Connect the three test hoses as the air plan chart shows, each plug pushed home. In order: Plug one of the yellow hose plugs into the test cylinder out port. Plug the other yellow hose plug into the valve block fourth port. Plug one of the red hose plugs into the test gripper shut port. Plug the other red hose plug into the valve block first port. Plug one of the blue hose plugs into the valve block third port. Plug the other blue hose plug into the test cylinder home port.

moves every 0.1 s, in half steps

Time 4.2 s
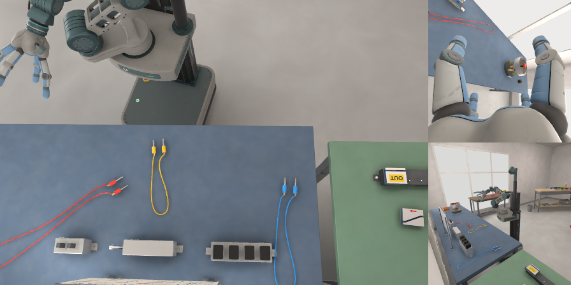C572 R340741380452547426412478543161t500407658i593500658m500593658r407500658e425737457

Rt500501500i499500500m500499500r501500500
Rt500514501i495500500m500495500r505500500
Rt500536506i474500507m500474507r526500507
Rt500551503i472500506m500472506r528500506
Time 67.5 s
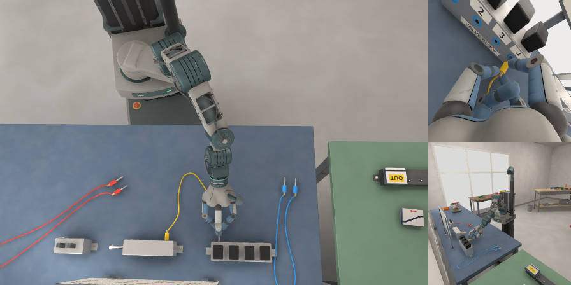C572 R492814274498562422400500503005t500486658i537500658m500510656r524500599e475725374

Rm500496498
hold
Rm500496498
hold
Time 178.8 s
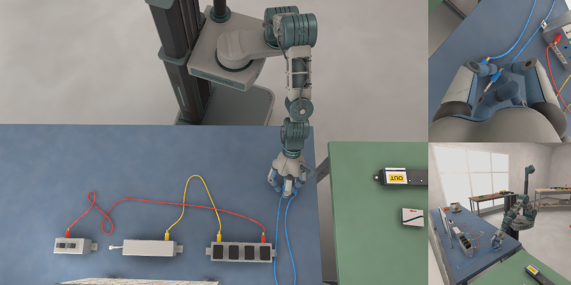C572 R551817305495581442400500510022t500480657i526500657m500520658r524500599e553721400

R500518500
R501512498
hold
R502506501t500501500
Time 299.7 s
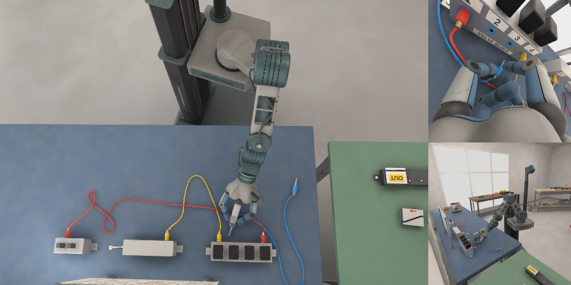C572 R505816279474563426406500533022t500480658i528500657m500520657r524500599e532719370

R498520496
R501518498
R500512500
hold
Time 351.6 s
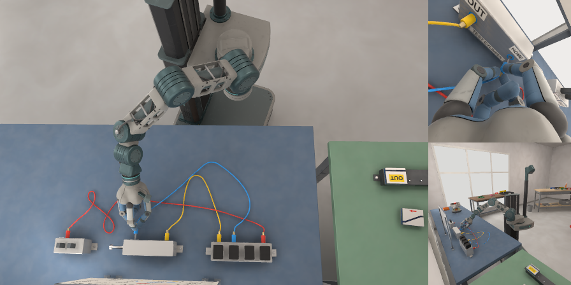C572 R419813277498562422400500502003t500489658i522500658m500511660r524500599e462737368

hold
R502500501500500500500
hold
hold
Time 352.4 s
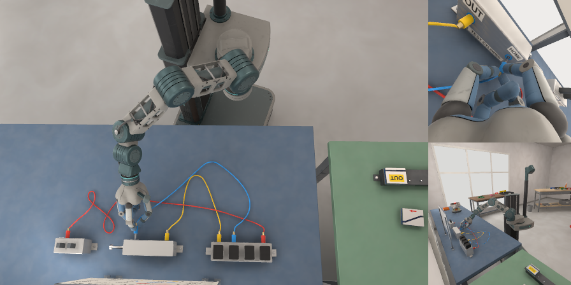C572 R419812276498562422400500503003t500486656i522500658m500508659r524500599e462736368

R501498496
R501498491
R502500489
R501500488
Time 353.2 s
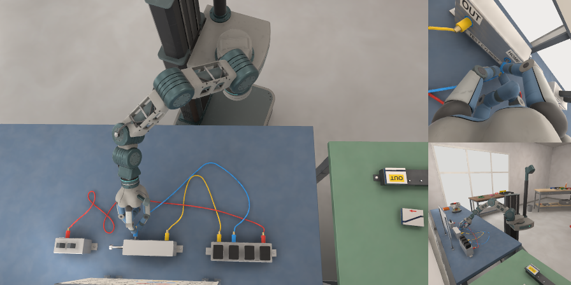C572 R419812274499563422400500502003t500489661i522500658m500511660r524500599e462737367

R497500493t500519494
Rt500517490
Rt500510491
hold
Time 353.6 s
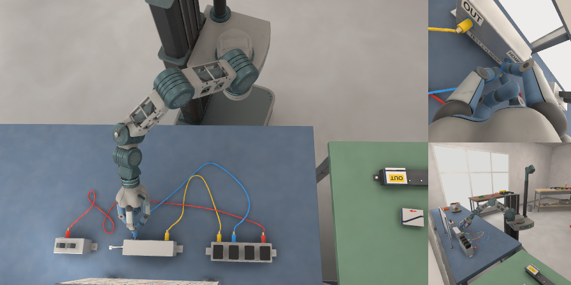C572 R419812274499563422400500502003t500490660i522500658m500512660r524500599e462737367

hold
hold
R499500487
R499500480
R499500473
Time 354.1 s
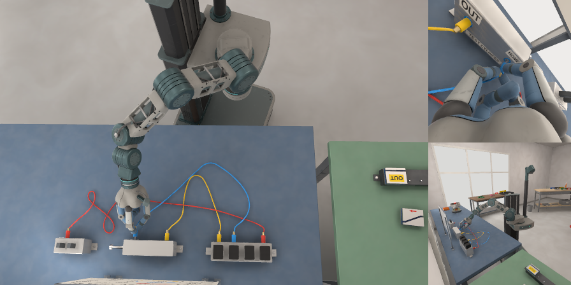C572 R419812274499563422400501502003t500489659i522500658m500510659r524500599e462737366

R499500466
R501498460t500503497
R501498455t500505496
R504500455t500508495
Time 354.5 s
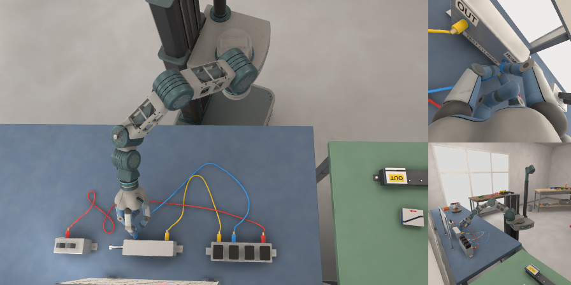C572 R418812271499563422400501502003t500486659i522500658m500508658r524500599e461739365

Rt500512493
R505498482t500517492
R505498489t500520491
R505498496
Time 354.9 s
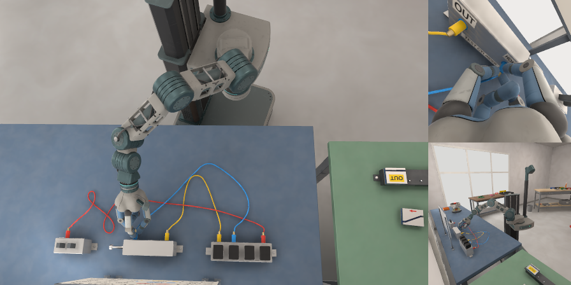C572 R419812271498563422400500503003t500488658i522500658m500509659r524500599e462738365

R504498501
R502500501
hold
Rt500502498
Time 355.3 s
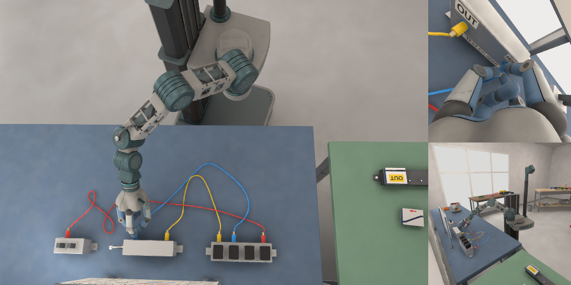C572 R419812271498562422400500503003t500489659i522500658m500511660r524500599e462738365

Rt500503497
Rt500505496
Rt500509494
Rt500513493
Rt500516492
Rt500495500i504500500m500505500
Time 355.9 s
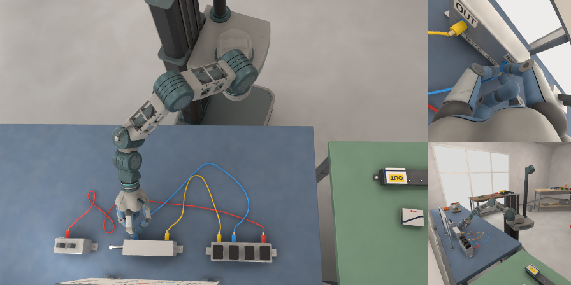C572 R419812271498562422400500503003t500488658i522500658m500509659r524500599e462738365

Rt500482499m500511501
Rt500485496m500511500
Rt500489499m500511500
Rt500502501m500505499
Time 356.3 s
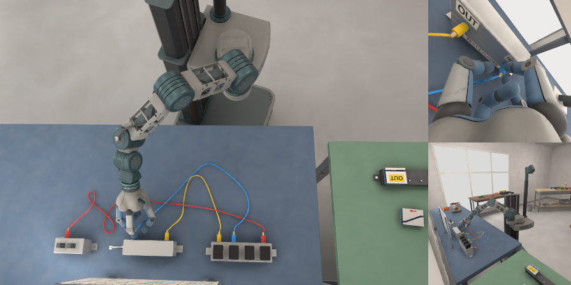C572 R420812271498562422400500502031t500472656i526500658m500521659r524500599e462738365

Rt500506502m500500499
Rt500507501
Rt500505500m500498499
hold
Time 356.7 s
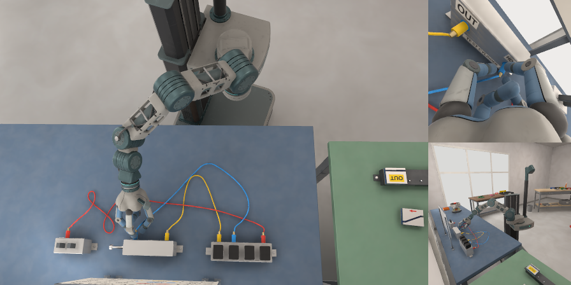C572 R419812271498562422400500502023t500479657i526500658m500521658r524500599e462738365

hold
R499484519
R500466539
R501448559
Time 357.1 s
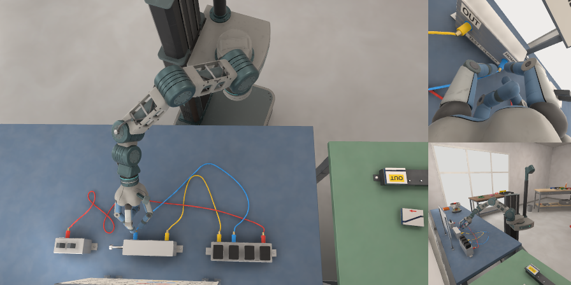C572 R419807276498562422400500502021t500480657i526500658m500520658r524500599e463735368

R503438567
R504432573
R502428576
R502428576
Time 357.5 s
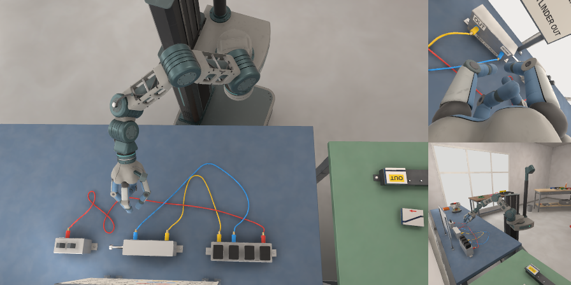C572 R419793292498562421400500503021t500480657i526500658m500520658r524500599e468724378

R502432572
R504444558
R502460543
R500478522
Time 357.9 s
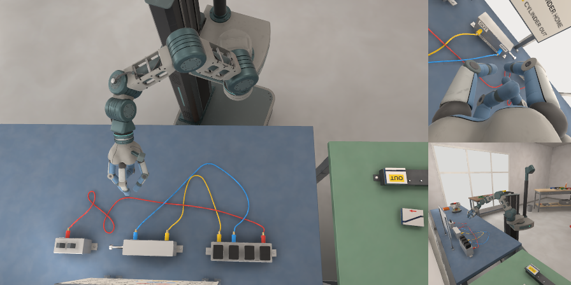C572 R420782303498562422400500503021t500480657i526500658m500520658r524500599e473717386

hold
hold
hold
hold
hold
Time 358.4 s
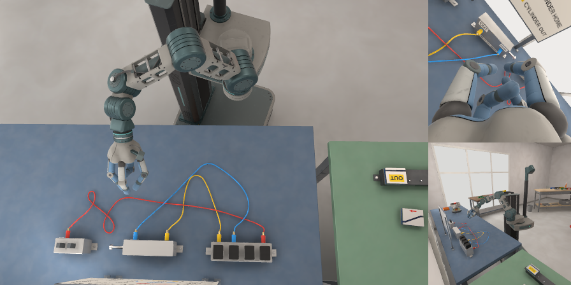C572 R420782303498562422400500502021t500480657i526500658m500520658r524500599e473717386

Rt500475500i515500500m500512499
Rt500472501i517500501m500514500
Rt500471501i518500501m500516501
Rt500478499i519500500m500519501
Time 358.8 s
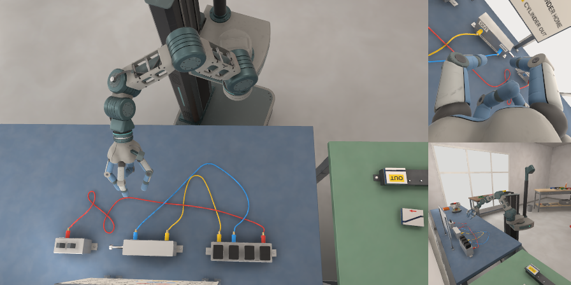C572 R420782303498562422400500502061t500452659i541500659m500532658r524500599e473717386

Ri519500499m500519501
Ri516500499m500519500
Rm500518499
hold
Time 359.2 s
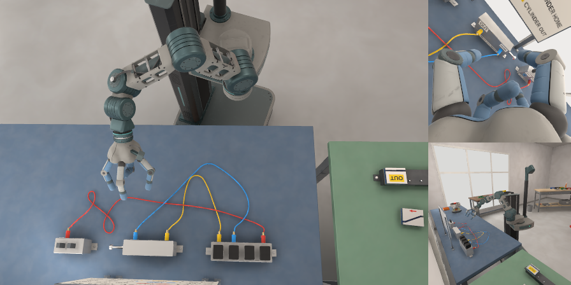C572 R420782303498562422400500502100t500438657i561500658m500557658r524500599e473717386

hold
hold
hold
hold
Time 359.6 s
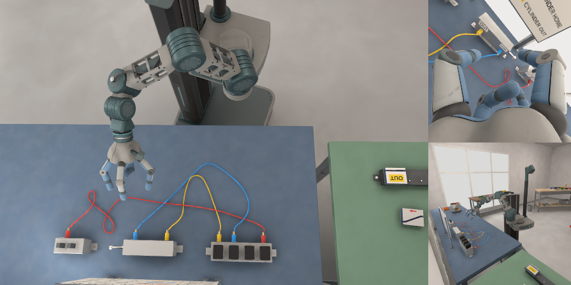C572 R420782303498562422400500502105t500438657i562500658m500562657r524500599e473717386

hold
hold
hold
hold
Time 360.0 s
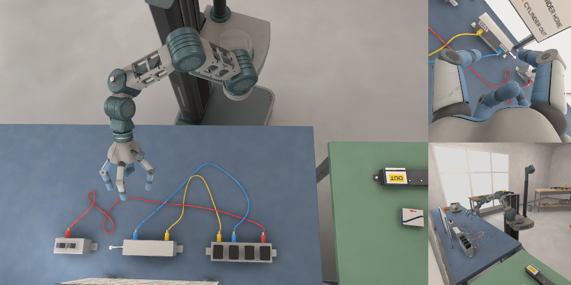C572 R420782303498562422400500502105t500438657i562500658m500562657r524500599e473717386

done
